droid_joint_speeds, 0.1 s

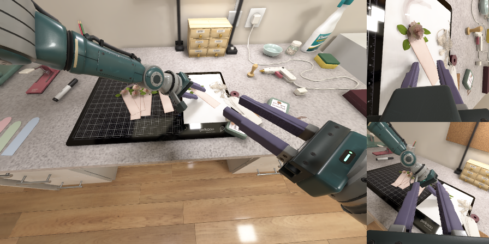R joints 24 30 -61 86 -49 29 -107, 320 66 215, 22 96 -18, 97 -20 10, 30. L joints 27 30 -59 47 76 0 55, 460 238 42, 74 -19 -64, 55 -36 75, 32. Torso joints 659. Camera 152 47 381, 41 36 -84, 66 -75 0

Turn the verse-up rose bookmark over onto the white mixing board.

[0.02, 0.01, -0.01, 0.03, -0.01, -0.02, 0.03, 0.63, -0.83, -0.18, 1.76, 0.66, -0.79, -0.76, -0.50, 0.60, -0.006]
